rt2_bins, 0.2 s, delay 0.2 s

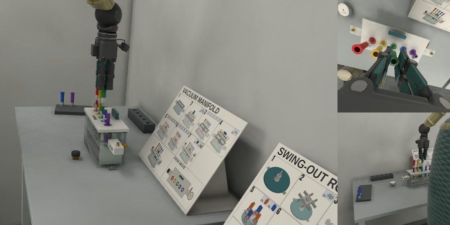R 646 -250 259, 0 -1 -100, -14 -99 1, 17. Camera 125 -1520 576, 51 82 -28, 86 -50 10

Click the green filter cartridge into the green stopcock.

0 128 129 127 128 128 128 255
